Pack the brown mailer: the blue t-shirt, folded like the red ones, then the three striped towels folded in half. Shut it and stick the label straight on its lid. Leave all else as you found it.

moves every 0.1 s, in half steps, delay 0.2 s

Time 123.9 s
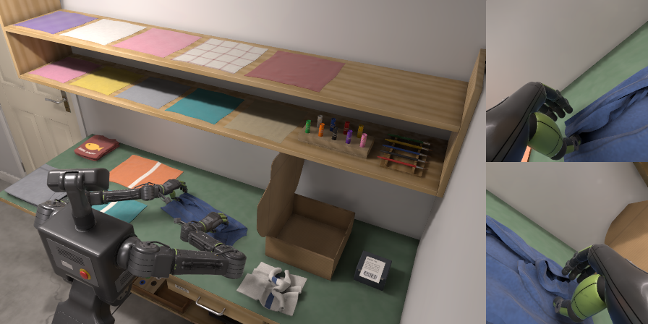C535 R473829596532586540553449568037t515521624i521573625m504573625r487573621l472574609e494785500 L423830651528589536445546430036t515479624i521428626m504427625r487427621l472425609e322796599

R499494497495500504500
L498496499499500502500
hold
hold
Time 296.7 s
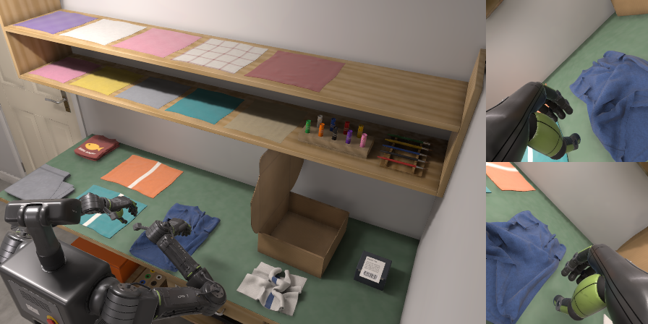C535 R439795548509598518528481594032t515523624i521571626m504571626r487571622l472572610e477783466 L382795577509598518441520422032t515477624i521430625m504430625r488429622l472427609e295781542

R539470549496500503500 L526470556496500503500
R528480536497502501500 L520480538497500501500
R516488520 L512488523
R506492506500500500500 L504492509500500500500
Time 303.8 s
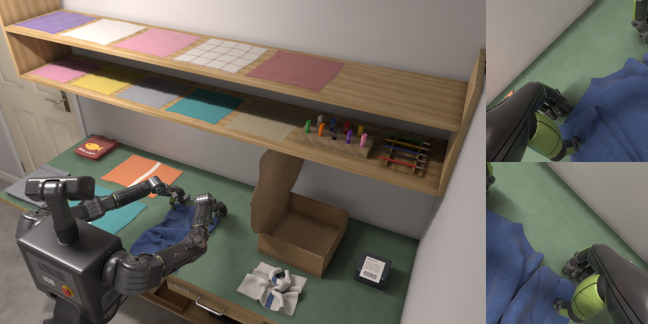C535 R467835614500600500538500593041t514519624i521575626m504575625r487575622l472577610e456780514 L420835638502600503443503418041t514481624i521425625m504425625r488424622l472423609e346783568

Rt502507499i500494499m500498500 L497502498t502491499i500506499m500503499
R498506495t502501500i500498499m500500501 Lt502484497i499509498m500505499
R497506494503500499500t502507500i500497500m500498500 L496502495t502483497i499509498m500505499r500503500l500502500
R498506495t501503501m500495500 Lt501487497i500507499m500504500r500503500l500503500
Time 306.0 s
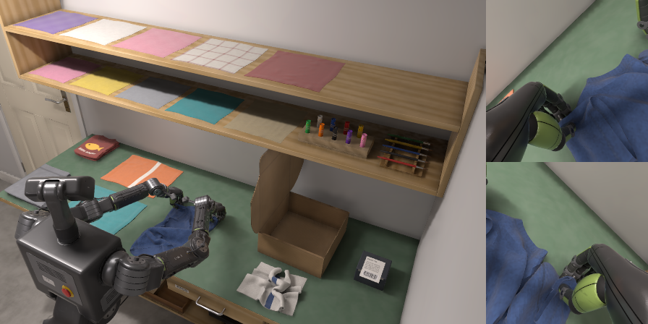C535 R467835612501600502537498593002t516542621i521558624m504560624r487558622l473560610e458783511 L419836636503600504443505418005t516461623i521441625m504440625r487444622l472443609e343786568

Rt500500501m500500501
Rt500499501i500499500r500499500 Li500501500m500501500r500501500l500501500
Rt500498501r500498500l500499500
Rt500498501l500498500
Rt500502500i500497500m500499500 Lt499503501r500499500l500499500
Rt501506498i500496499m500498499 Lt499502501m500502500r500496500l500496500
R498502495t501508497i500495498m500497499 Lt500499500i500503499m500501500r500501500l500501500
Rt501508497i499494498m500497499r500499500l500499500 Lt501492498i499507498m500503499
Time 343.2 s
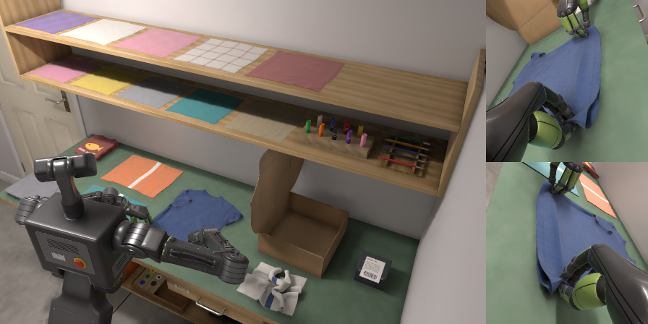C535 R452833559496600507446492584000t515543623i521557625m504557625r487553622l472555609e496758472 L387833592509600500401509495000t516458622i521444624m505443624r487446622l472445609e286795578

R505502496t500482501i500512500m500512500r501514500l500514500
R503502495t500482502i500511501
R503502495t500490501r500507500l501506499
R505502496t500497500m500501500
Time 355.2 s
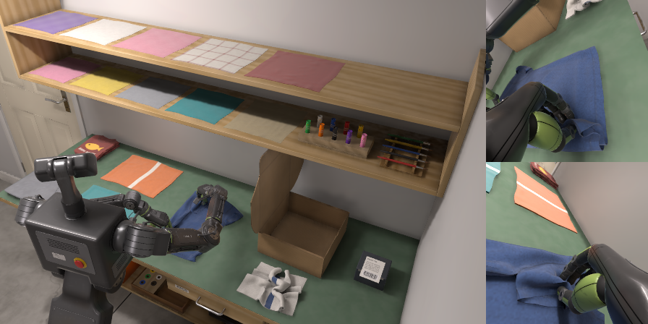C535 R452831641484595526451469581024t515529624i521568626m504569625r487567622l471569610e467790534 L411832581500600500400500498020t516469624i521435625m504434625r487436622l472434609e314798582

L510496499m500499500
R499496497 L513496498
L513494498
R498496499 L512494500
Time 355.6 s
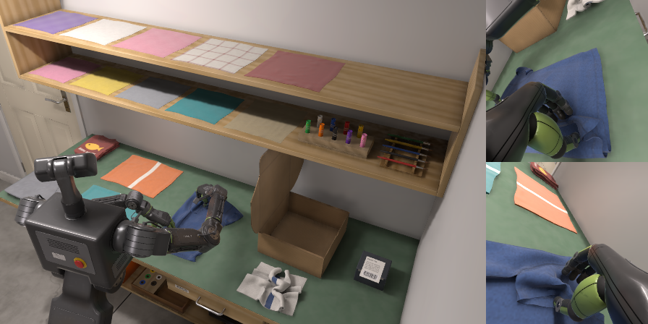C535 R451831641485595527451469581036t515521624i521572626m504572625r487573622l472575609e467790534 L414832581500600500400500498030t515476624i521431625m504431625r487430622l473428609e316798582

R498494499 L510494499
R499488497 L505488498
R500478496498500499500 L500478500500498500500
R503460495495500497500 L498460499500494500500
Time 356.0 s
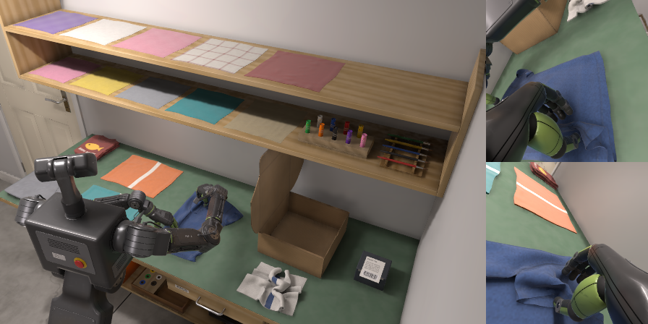C535 R452830641484595527451469581036t515521624i521572626m504572625r487573622l472575609e467789534 L416831581500600500400500498031t515476624i521431625m504431625r487430622l473428609e319798582

R505446491493500496500 L497444498501492498500
R510444487491500495500 L496438500501488498500
R510450483491500495500m500501500 L495440504499484497500t500501500i500499500m500499500r500499500l500498500
R508460477493498496500 L498444512499480497500
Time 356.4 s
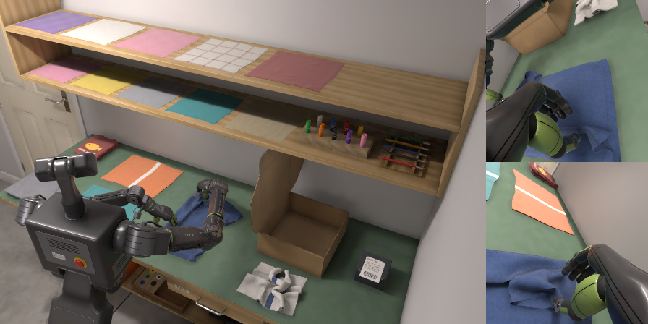C535 R454820639487597522450474583036t515521624i521573626m504572625r487573622l472575609e471785534 L416821582500600501400501492031t515476624i521431625m504431625r487430622l473428609e320795584

R508466470495498497500i500501500r500501500l500501500 L501446523501478498500t500502500i500498500m500498500r500498500
R503470463495498497500 L503448536502476497500
R498472453495498497500t500499500m500501500 L503452548500476496500t500502500i500498500m500498500r500498500l500498500
R495474447495496497500e529488464 L504456559500476496500
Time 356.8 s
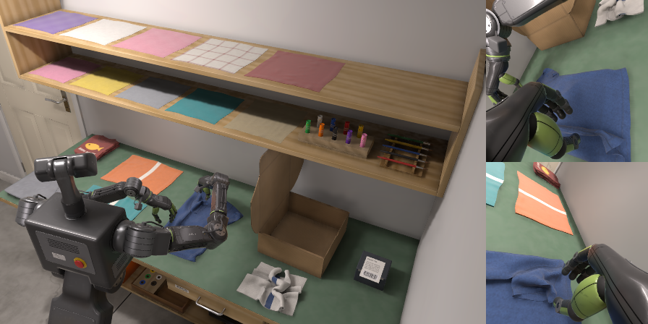C535 R455813633489598518448479583037t515521624i521573626m504573625r487574622l472576609e476782531 L417809587503600501403503476034t515478624i521429625m504429625r487428622l473427609e323791587

R494474442495496497500i500501500r500501500l500501500 L504460571502476497500t500502500i500498500m500498500r500498500l500498500
R491476433495498497500 L507466582502476497500
R487480424495498497500t500499500m500501500 L509470587502478497500t500502500l500499500
R484482418495498497500 L510476585502480497500i500499500m500499500
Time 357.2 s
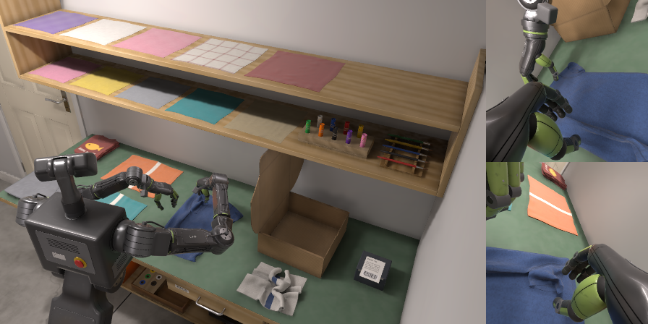C535 R455808620491599514446483583039t515520624i521574626m504574625r487574622l472576609e483780521 L418801602505600503409506459037t515479624i521427625m504427625r487426622l473424609e325786590

R482484412495496497500r500501500l500501500 L506484579502482497500r500499500l500499500
R481486407495496497500 L504492559502486497500
R478488403495498497500t500499500i500501500m500501500 L501494535501492498500
R476492407494498499500 L499496513
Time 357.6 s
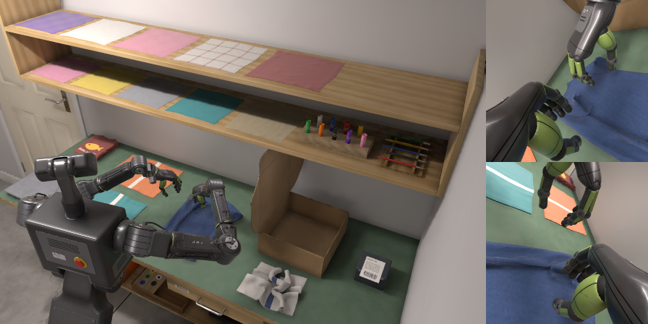C535 R452805601494599511444487582040t515519624i521574626m504575625r487575622l472577609e489778506 L420797619507600504416508447040t515481624i521426625m504426625r487425622l473424609e328781592

R480494416494498499500
R486496439497498498500
R489498462
R494498483
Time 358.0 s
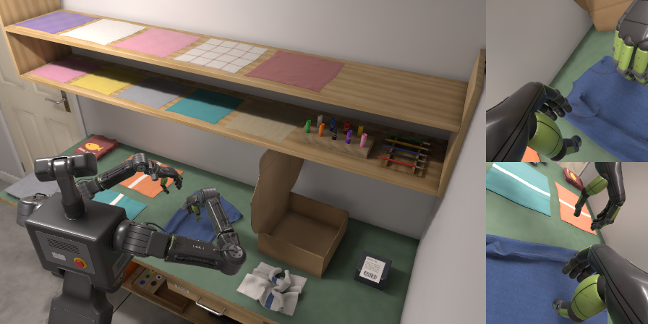C535 R448804584495600508443491582042t514519624i521575626m504575625r487575622l472577609e494772493 L421797621507600504416508446040t515481624i521426625m504426625r487425622l473424609e328781592

hold
hold
hold
hold
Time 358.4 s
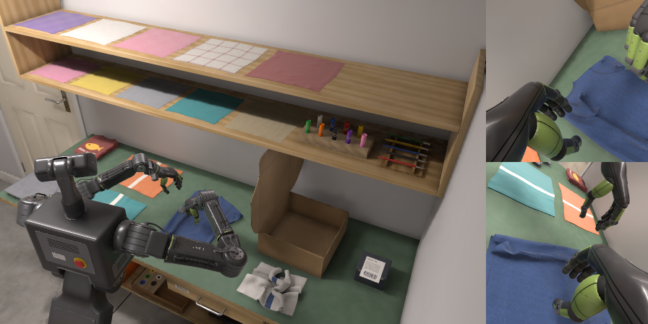C535 R448804582495600508443491582042t514519624i521575626m504575625r487575622l472577609e494771491 L421797621507600504416508446040t515481624i521426625m504426625r487425622l473424609e328781592

hold
hold
R497498498 L496498500
hold
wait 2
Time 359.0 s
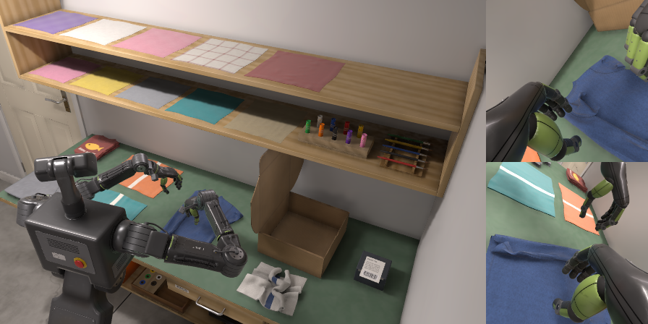C535 R448804582495600508443491582042t514519624i521575626m504575625r487575622l472577609e494771491 L420797621507600504416508446040t515481624i521426625m504426625r487425622l473424609e328781592

B500499496
B501495486
B502489471
B502484456
B502480443
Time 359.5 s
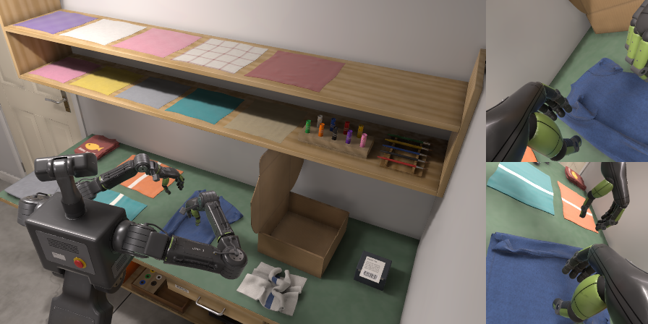C535 R453804578496600508446491584042t514519624i521575626m504575625r487575622l472577609e496771485 L427797619508600504414509450040t515481624i521426625m504426625r487425622l473424609e334781593

B502476435
B503474430
B503474429
B502476431
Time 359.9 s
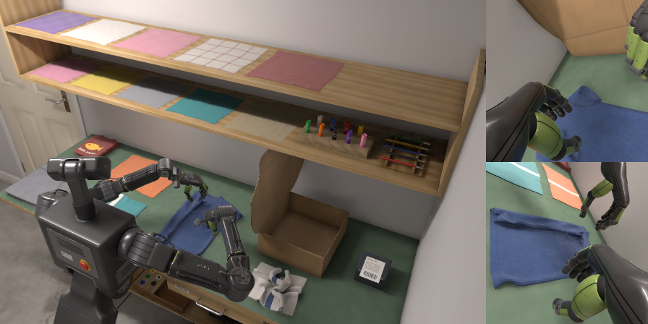C535 R477804557497600508463491593042t514519624i521575626m504575625r487575622l472577609e501771458 L459797602508600503406508467040t515481624i521426625m504426625r487425622l473424609e363781594

B502477436
B502481446
B502485458
B501490472
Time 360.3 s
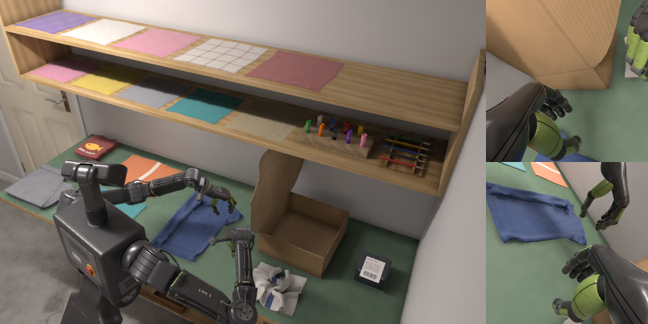C535 R496804532499600509482491598042t514519624i521575626m504575625r487575622l472577609e501771430 L487797579508600501401508485040t515481624i521426625m504426625r487425622l473424609e391781591

B500495488
hold
hold
hold
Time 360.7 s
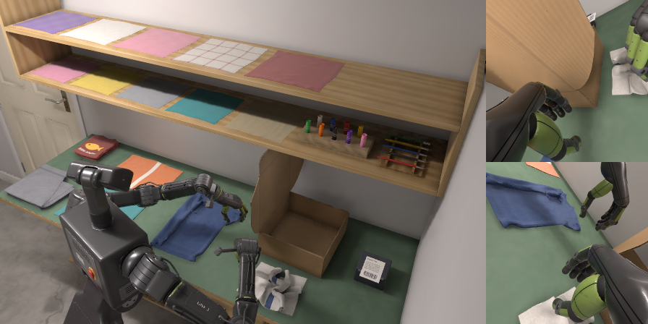C535 R500804525499600509487491599042t514519624i521575626m504575625r487575622l472577609e500771423 L494797572508600501401508490040t515481624i521426625m504426625r487425622l473424609e398781588

hold
hold
hold
hold
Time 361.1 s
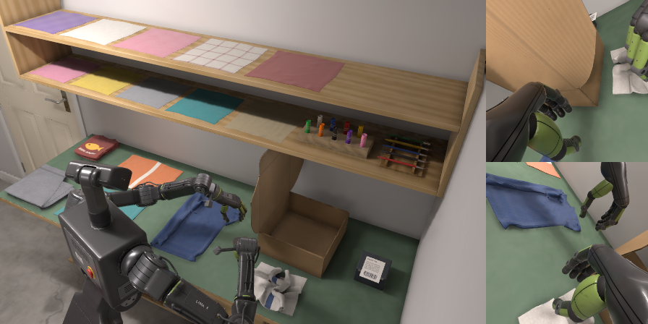C535 R500804525499600509486491599042t514519624i521575626m504575625r487575622l472577609e500771423 L494797572508600501401508490040t515481624i521426625m504426625r487425622l473424609e398781588

hold
R490500506500498500500 L496502507
R483504511500496500500 L498508515
R469512519500492500500 L501516528
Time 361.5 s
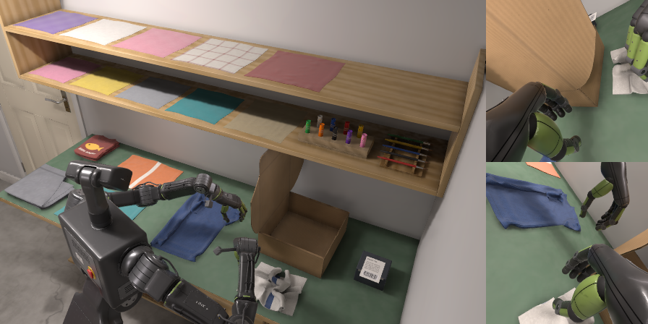C535 R500804525499600509486491599042t514519624i521575626m504575625r487575622l472577609e500772423 L494797573509600501401509490040t515481624i521426625m504426625r487425622l473424609e398781588

R454518529500490500500 L500524541499502502500
R442524539498486499500 L500530553
R437526543498484499500 L501534560
R435528544500484500500 L501538560502502501500
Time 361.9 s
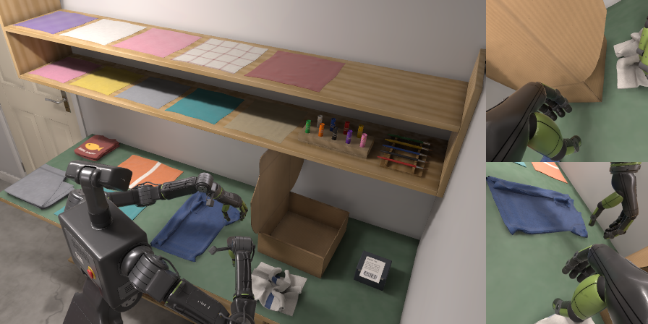C535 R491809531498600508478492597042t514519624i521575626m504575625r487575622l472577609e500777430 L494802581507600500401507491040t515481624i521426625m504426625r487425622l473424609e396782590

R435528544500484500500 L501538560
R435526544500484500500 L501536560501502503500
R434526545500482500500 L500538562
R435528544500482500500 L501536560
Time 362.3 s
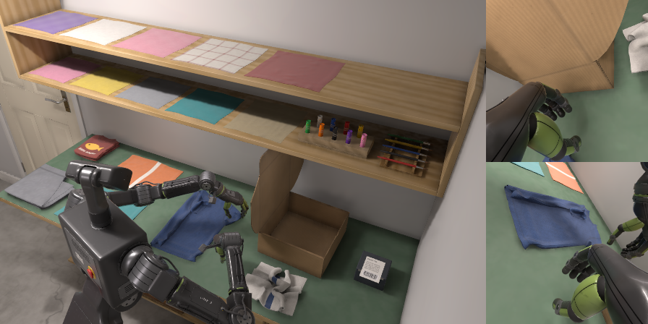C535 R477815541497600507467492594042t514519624i521575626m504575625r487575622l472577609e499786442 L495811595506600500400506493040t515481624i521426625m504426625r487425622l473424609e395782590

R435528544500484500500 L501536560500502500500
R434528545500484500500 L503536561
R435526544501484498500 L502536558502502501500
R442524539501486498500 L501532551
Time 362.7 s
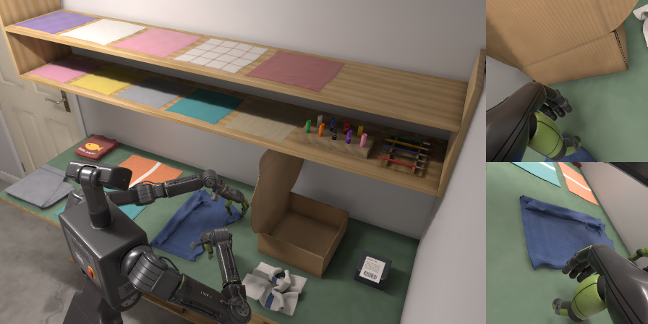C535 R463822551496600506455493589042t514519624i521575626m504575625r487575622l472577609e496793456 L495819608505600500400505494040t515481624i521426625m504426625r487425622l473423609e396781590

R450520532500488500500 L503526545499500502500
R465514522500492500500 L501518530
R479508513500494500500 L499510518502500501500
R488502505
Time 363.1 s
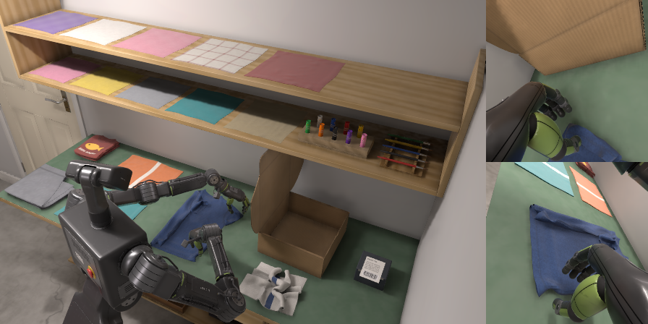C535 R453827558497600505447494584042t514519624i521575626m504575625r487575622l472577609e492797466 L496826618504600499400504494040t515481624i521426625m504426625r487425622l473423609e402777588

L497498501
hold
hold
hold
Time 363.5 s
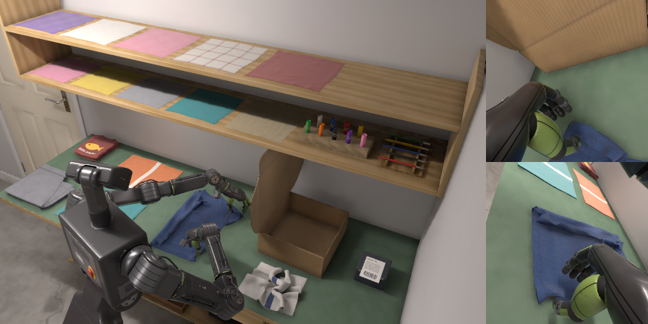C535 R451827559496600505446493584042t514519624i521575626m504575625r487575622l472577609e491797467 L496826620503600500400503494040t515481624i521426625m504426625r487425622l473423609e402777588

hold
R501500498
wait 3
R498502499 L497502496
R498508499 L499508497
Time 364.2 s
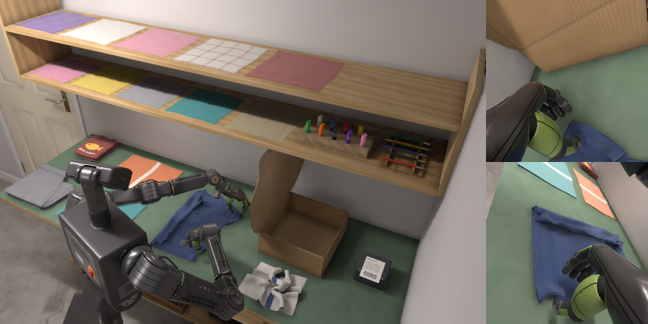C535 R452827559496600505446493584042t514519624i521575626m504575625r487575622l472577609e491797466 L496826620503600500400503494040t515481624i521426625m504426625r487425622l473423609e402777588

R498518499 L500520496
R498524499 L500526496
R498528499 L499532493
R498526499 L499530493
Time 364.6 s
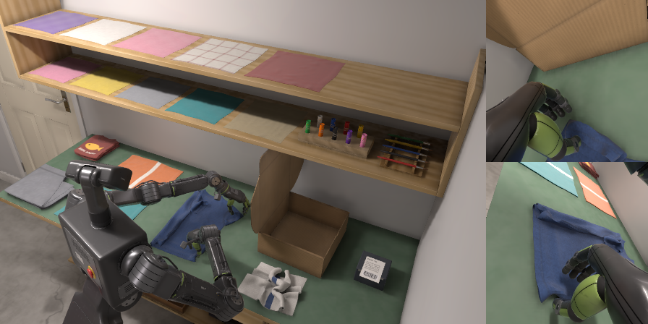C535 R452831559496600505446493584042t514519624i521575626m504575625r487575622l472577609e490798466 L496831619503600500400503494040t515481624i521426625m504426625r487425622l473423609e403777586

R497520496 L500524496
R498510499 L499512497
R498508499t501500500 L497508496
Rt501501500i500498500r500496500l500496500 L497508498r500503500l500503500
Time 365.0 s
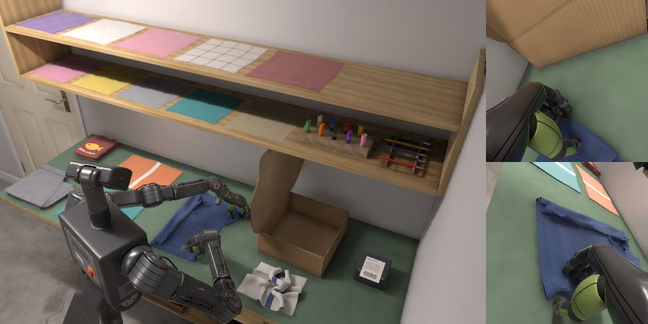C535 R452835559496600506446493584042t514518624i521575626m504575625r487575622l472577609e489800465 L497835619503600500400503495041t514482624i521426625m504426625r487425622l473423609e406778584

Rt501506499i500496499m500499499r500494500l500494500 Lt501495500i500503500m500502500r500507500l500506500
R499508502502500501500t502512499i500493499m500497500 L494506499i500504500m500504500r500504500l500503500
Rt502517497i500492498m501496499
R496506503t501514498i500495499 L494506499t501497500m500501500r500503500l500503500
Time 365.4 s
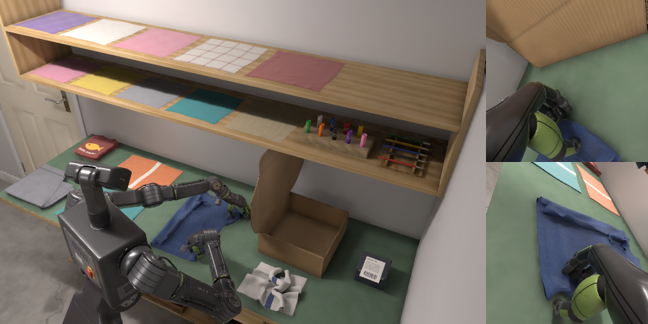C535 R452835559497600506446494584040t515518624i521572625m504574625r487570622l472572609e489799465 L496835619503600500400503494038t514481624i521428625m504428625r487430622l473428609e406778584

R495508504t501518497i500495499m500497499r500498500l501498500 Lt502490499i500505499m500502499r500505500l500505500
R495506504t501509499i500498500m500497500r500497500l501497500 L494506499t502484497i500508498m500504498
R494504503t501512498i500496500m500496500r500497500l500497500 L494506499t502482496i500508498
R494504503502500501500i500496500m500496500r500497500l500497500 L494506499499500497500t502485497i500506499m500504500r500502500l500502500
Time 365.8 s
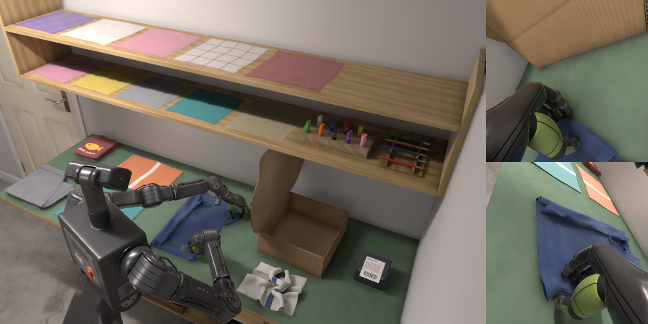C535 R451835559497600506446493584022t516530623i521565624m504570624r487568622l473570609e489800466 L496836618503600500400503494028t514476624i521434624m504431625r487434622l473432609e405778584

Rt501511497i500495499m500496500r500496500l500496500 Lt502490498i500504500m500504500r500502500l500503500
R497502501502500501500t500506498i500496499m500496500r500496500l500495500 L497500498i500503500m500504500r500503500l500503500
R497502501t500504499i500496500r500496500 L495500497t501494499i500504500m500504500r500504500l500504500
Rt500503500i500497500m500498500l500497500 L495500497501500498500t500494499i500504499m500504500r500504500l500504500
